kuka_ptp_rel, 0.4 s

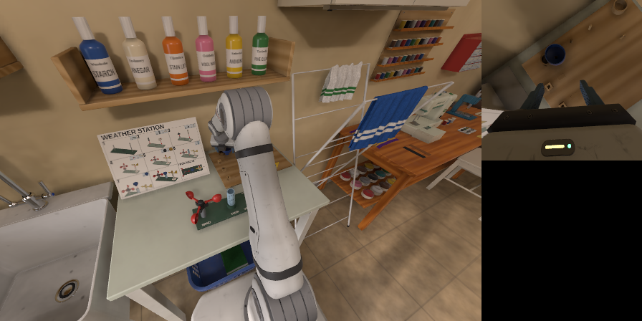R joints 2 34 93 -22 30 42, 719 -71 103, 39 -21 -90, -46 -89 0, 72. Torso joints 500. Base. Camera 3 119 660, 71 -27 -65, -36 -93 0

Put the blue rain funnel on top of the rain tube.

PTP_REL {A1 2.28, A2 9.19, A3 -13.46, A4 7.18, A5 2.56, A6 -12.37}
